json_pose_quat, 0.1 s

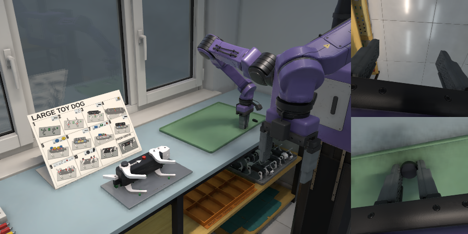R -158 -515 739, 0 0 -100, 98 18 0, 27. L 492 151 1087, 0 0 -100, 0 100 0, 94. Base. Camera 1026 476 1461, -54 -73 -41, -80 60 -1
{"right": {"position": [-0.158, -0.515, 0.739], "rotation": [0.000, -0.642, -0.767, -0.001], "gripper": 0.027}, "left": {"position": [0.492, 0.151, 1.087], "rotation": [0.000, 0.000, -1.000, 0.000], "gripper": 0.094}, "base": [0.000, 0.000, 0.000]}

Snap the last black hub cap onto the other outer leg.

{"right": {"position": [-0.158, -0.515, 0.744], "gripper": 0.000}}
